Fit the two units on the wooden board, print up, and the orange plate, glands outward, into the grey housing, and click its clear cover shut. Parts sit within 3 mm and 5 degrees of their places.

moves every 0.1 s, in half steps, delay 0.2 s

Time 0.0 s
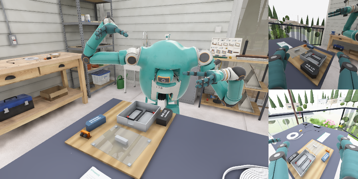C522 R469508454519530407402502480126t500425646i512574647m488574647e413548525 L568557426401507490489495599126t500575645i512426647m488426647e653609473

hold
Re501500491
Re500504478
Re499508466
Re501506463
Re501506463
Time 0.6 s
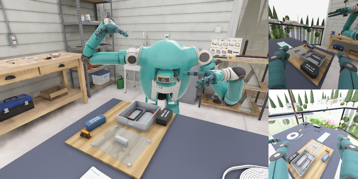C522 R469508454520530407402502480126t500425646i512574647m488574647e413549522 L568556426401507490489495599126t500575645i512426647m488426647e653608474

Re501504465
Re502504463
Re503504464
Re505500464
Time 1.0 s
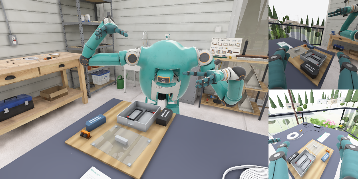C522 R469508454520530407402502480126t500425646i512574647m488574647e413550514 L568557426401507490489495599126t500575645i512426647m488426647e653609473

Re504502466
R496506495503502492500
R492514486509504479500
R487530473519508460500
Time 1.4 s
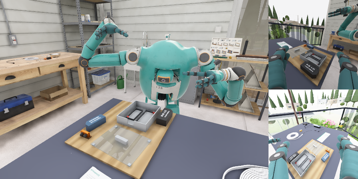C522 R469508454520530407402502480126t500425646i512574647m488574647e414551506 L568557426401507490489495599126t500575645i512426647m488426647e653609473

R482546460527512444500
R483556451534516433500
R487560445539518429500
R497566443543518429500e506534500
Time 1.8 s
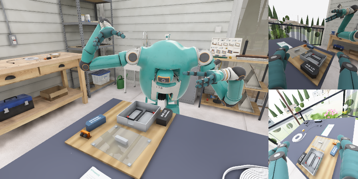C522 R466516447525538411408538491126t500425646i512574647m488574647e415557506 L568557426401507490489495599126t500575645i512426647m488426647e653609473

R510570442545518433500
R524572441548518436500
R534572444550518442500
R546570448550516448500
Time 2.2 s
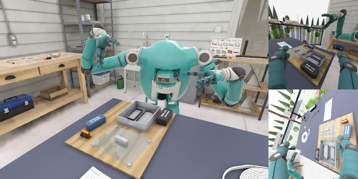C522 R467532434536551422441577522126t500425646i512574647m488574647e416564507 L568557426401507490489495599126t500575645i512426647m488426647e653609473

R557566454552514456500
R566562459550514463500e501464463
R571558461550514468500e504464451
R576556468548514475500e507454446
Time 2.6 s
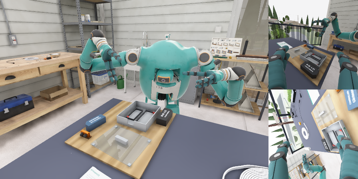C522 R479548424549563440476576560126t500425646i512574647m488574647e415560505 L568557426401507490489495599126t500575645i512426647m488426647e653609473

R578554474547514484500e511460435
R581552481547516488500e527480414
R584550484546516493500e540504400
R586552490547516499500
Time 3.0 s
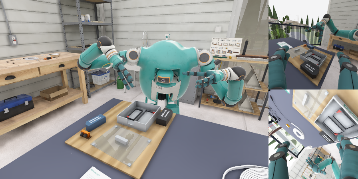C522 R496561417555573460495550586126t500425646i512574647m488574647e417552492 L568557426401507490489495599126t500575645i512426647m488426647e653609473

R587552496545518506500
R587552502542522514500
R586554507540526521500
R582556511537530528500e586490408
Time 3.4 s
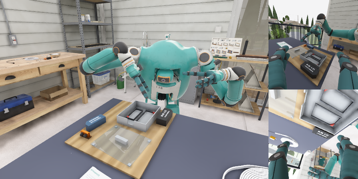C522 R517575417547587483510514599126t500425646i512574647m488574647e433554464 L568557426401507490489495599126t500575645i512426647m488426647e653609473

R577560515532536537500
R564558516523538542500
R552552516516536541500e597482440
R536540514509528533500e570472460
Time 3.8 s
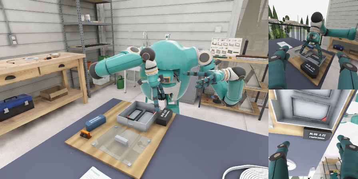C522 R532586420523597496530496595126t500425646i512574647m488574647e448553449 L568557426401507490489495599126t500575645i512426647m488426647e653609473

R520526507504518522500e549476477
R509514505503510512500
hold
hold
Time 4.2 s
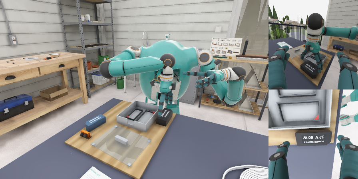C522 R538594422500600500548500588126t500425646i512574647m488574647e465548439 L568556426401507490489495599126t500575645i512426647m488426647e653609473

hold
hold
R500506500
R500514500
R498524501
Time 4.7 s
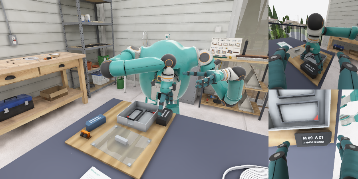C522 R538594422500600500548500587126t500425646i512574647m488574647e466548439 L568557426401507490489495599126t500575645i512426647m488426647e653608474

R497532499503498501500
R497532499
R500528500500500500500
R500522500
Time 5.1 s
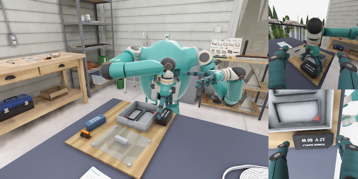C522 R537599422499600501548499588126t500425646i512574647m488574647e466551439 L568557426401507490489495599126t500575645i512426647m488426647e653608474

R500516500
R500508500
hold
hold
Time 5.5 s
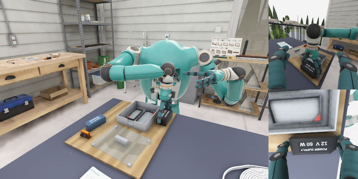C522 R537604422500600501548499588126t500425646i512574647m488574647e465553440 L568557426401507490489495599126t500575645i512426647m488426647e653608474

R500502500t500508500i500492500m500492500
Rt500512500i500488500m500488500
R500502500t500511500i500489500m500489500
Rt500508502i500497501m500497501
Rt500520506i500487505m500487505
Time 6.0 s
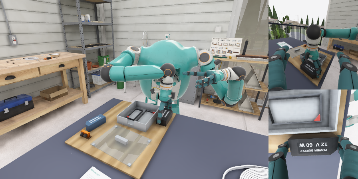C522 R537605422499600501548499588121t500430646i512568647m488568647e465554440 L568557426401507490489495599126t500575645i512426647m488426647e653608474

Rt500536506i500474506m500474506
Rt500540504i500468505m500468505
R501500502t500541501i500466503m500466503
R501492502
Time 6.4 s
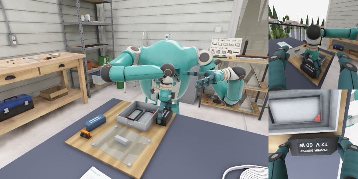C522 R537605422500600501548500588119t500432646i512568647m488568647e465554440 L568557426401507490489495599126t500575645i512426647m488426647e653608474

R500478500
R499454498
R492438501
R458438503497500497500
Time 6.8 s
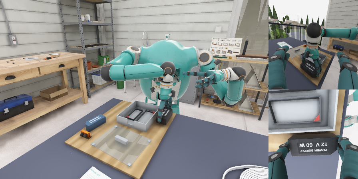C522 R537602422499600501548499588118t500432646i512567647m488567647e465553440 L568557426401507490489495599126t500575645i512426647m488426647e653609474

R424452504493500494500
R406476507491500493500
R406496507491500495500
R429506504494500496500
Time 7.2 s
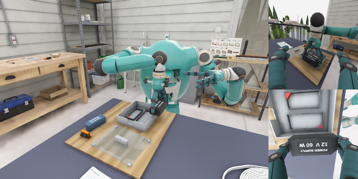C522 R526590423503600497548501588118t500433646i512568647m488568647e457546443 L568557426401507490489495599126t500575645i512426647m488426647e653608474

R456506502497500497500
R479504502
hold
hold
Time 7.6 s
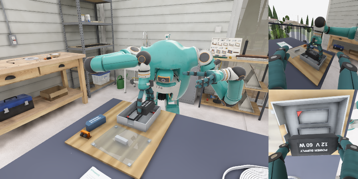C522 R512591424506600493548503588118t500433646i512568647m488568647e441546454 L568557426401507490489495599126t500575645i512426647m488426647e653608474

hold
hold
R500506500500498500500
R499514498
R499528498
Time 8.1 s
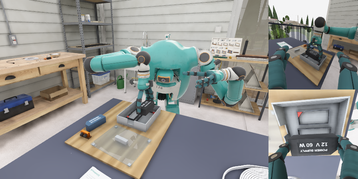C522 R512591424505600493548503588118t500433646i512568647m488568647e440546455 L568557426401507490489495599126t500575645i512426647m488426647e653608474

R500538500501500497500
R501534502
R500520500
R500510500
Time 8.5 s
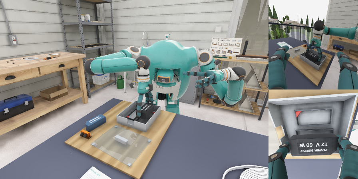C522 R512598423506600494547503588118t500433646i512568647m488568647e440549455 L568557426401507490489495599126t500575645i512426647m488426647e653608474

R500506500
R500502504
R498500507
R498498507
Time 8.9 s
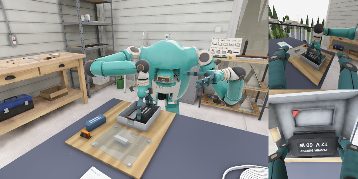C522 R512601423507600494547502588118t500433646i512568647m488568647e440551456 L568557426401507490489495599126t500575645i512426647m488426647e653608474

R498498505501500502500
R499500503504500505500
R502504499509500507500
R504506499509498507500
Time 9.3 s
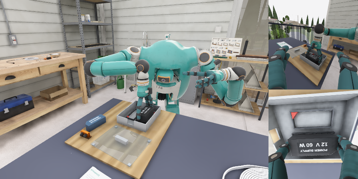C522 R512601425506600494547502588118t500433646i512568647m488567647e439551456 L568557426401507490489495599126t500575645i512426647m488426647e653608474

R503506497507498506500
R501504497
R501506497503500501500
R499506498
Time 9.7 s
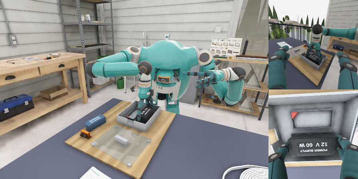C522 R512603424501600500546499589118t500432646i512567647m488567647e443552453 L568557426401507490489495599126t500575645i512426647m488426647e653608474

R500504500
R500502500
hold
hold
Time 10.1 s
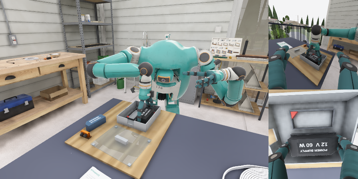C522 R512604424501600501546499589118t500432646i512567647m488567647e443553453 L568557426401507490489495599126t500575645i512426647m488426647e653608474

Rt500521503i500484503m500484503
Rt500499500i500500501m500500501
R500500500t500499500i500501500m500501500
R500496500t500498500i500502500m500502500
R500490500t500497500i500503500m500503500
R500482500t500495500i500503500m500503500
R500470500i500503500m500503500
R500460500t500498500i500501500m500501500
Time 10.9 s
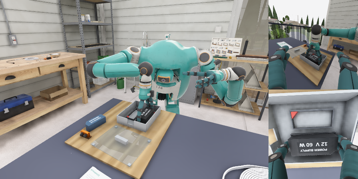C522 R512603424501600501546499589125t500429645i512571647m488571647e443552453 L568557426401507490489495599126t500575645i512426647m488426647e653609474

R500466500
R500478500
R500490500
hold
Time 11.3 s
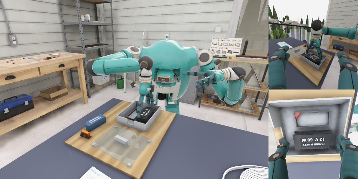C522 R512596424501600501546499589126t500425645i512574647m488573647e444549452 L568557426401507490489495599126t500575645i512426647m488426647e653608474

R500500500
hold
R497500499498500501500t500505500i500496500m500496500
R490496497492502501500t500506500i500495500m500495500
R477490496485502500500
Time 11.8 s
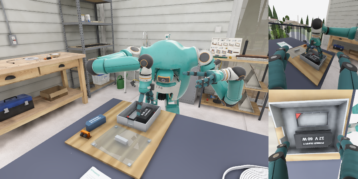C522 R512594424501600501546499589126t500425645i512573647m488573647e444548452 L568557426401507490489495599126t500575645i512426647m488426647e653608474

R456484492472504500500t500504500i500496500m500496500e454476542
R437478488460506501500t500508503i500494502m500494502
R426474486454506503500t500501500i500498500m500498500
R418476483454506503500t500508502i500493501m500493501
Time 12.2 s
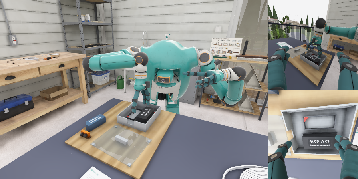C522 R505592422500599484549514586118t500432645i512567647m488567647e438545457 L568557426401507490489495599126t500575645i512426647m488426647e653609473

R410482478465506503500t500498499i500501499m500501499
R404488475479508506500t500507501i500495501m500495501
R402498474496508506500t500496499i500504499m500504499
R404508473513508501500i500503499
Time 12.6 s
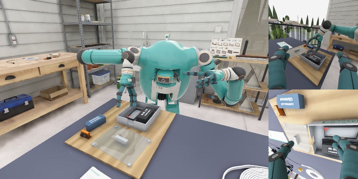C522 R486587417496590456552539576109t500436647i512563648m488563648e424539476 L568557426401507490489495599126t500575645i512426647m488426647e653609473

R407516472529508497500
R411522470540508493500t500497499
R420526471546506491500e512514465
R430526476544506491500
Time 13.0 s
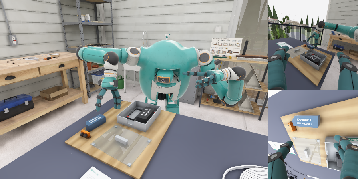C522 R465589411494595469557529577115t500434646i512566647m488566647e420535486 L568557426401507490489495599126t500575645i512426647m488426647e653609473

R450518483532504494500
R468512491520502496500
R485504495508502499500
hold
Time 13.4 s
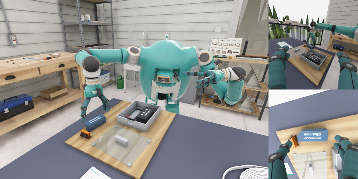C522 R452594407500600498560502580116t500433646i512566647m488566647e423539478 L568557426401507490489495599126t500575645i512426647m488426647e653608474

R500500500501500502500
hold
hold
R503506501
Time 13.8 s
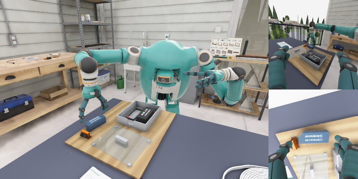C522 R451595407500600500561500580116t500433646i512566647m488566647e424540476 L568557426401507490489495599126t500575645i512426647m488426647e653608474

R505514502503502501500
R503520503
R503524501
R501526502
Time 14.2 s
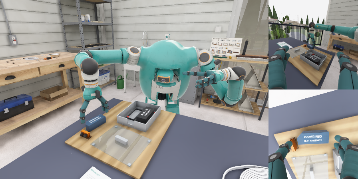C522 R451597407499600502561499579116t500433646i512566647m488566647e424540476 L568557426401507490489495599126t500575645i512426647m488426647e653608474

R500526500
R500524500
R500522500
R500512500
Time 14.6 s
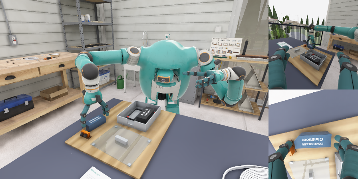C522 R451602407500600502561499579116t500433646i512566647m488566647e424542476 L568557426401507490489495599126t500575645i512426647m488426647e653608474

hold
hold
R500502500t500506500i500496500m500497500
Rt500513500i500488500m500489500
Ri500488500m500489500
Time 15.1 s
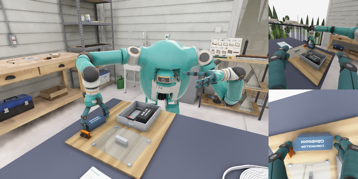C522 R451604407499600502561499579116t500433646i512566647m488566647e424543476 L568557426401507490489495599126t500575645i512426647m488426647e653608474

Rt500505500i500488500m500489500
R500500500t500501502i500496501m500497501
Rt500518503i500486502m500487502
Rt500535500i500476501m500478501
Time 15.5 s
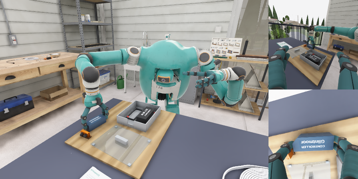C522 R451605407499600502561499579100t500439645i512557646m488557647e424543476 L568557426401507490489495599126t500575645i512426647m488426647e653608474

Rt500540498i500472500m500473500
Rt500541495i500469498m500470498
Ri500468498
R500492500m500469498
R500480500
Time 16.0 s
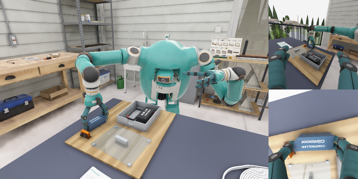C522 R451605407499600501561499579097t500442646i512556647m488557647e424543476 L568557426401507490489495599126t500575645i512426647m488426647e653608474

R500462500
R505448502500498500500
R527448513499496498500
R553458524497496497500
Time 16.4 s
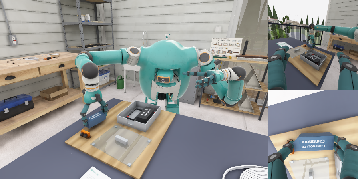C522 R451599407499600501561499579097t500442646i512556647m488557647e424542476 L568557426401507490489495599126t500575645i512426647m488426647e653608474

R571470534497494497500
R583478541496492495500
R588486543496490495500
R590492542496490495500e506494489
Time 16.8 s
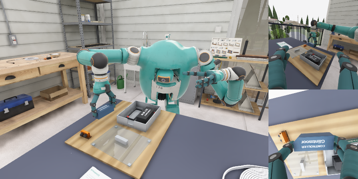C522 R464591413501600499558500582097t500442646i512556647m488557647e423538477 L568557426401507490489495599126t500575645i512426647m488426647e653608474

R590498542496492495500
R588504543496492495500
R584506540494492496500
R577508537496492495500
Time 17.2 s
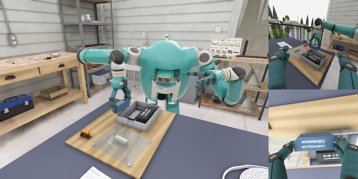C522 R484589423504600495552502585097t500442646i512556647m488557647e424538475 L568557426401507490489495599126t500575645i512426647m488426647e653609473

R555506526499494496500
R534504517499496496500
R516502509
hold
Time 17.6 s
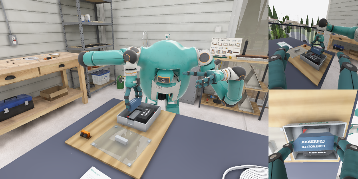C522 R498591430507599493548503588097t500442646i512556647m488557647e428541469 L568557426401507490489495599126t500575645i512426647m488426647e653609473

hold
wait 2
R500506500501500502500
R501516502
R501532502
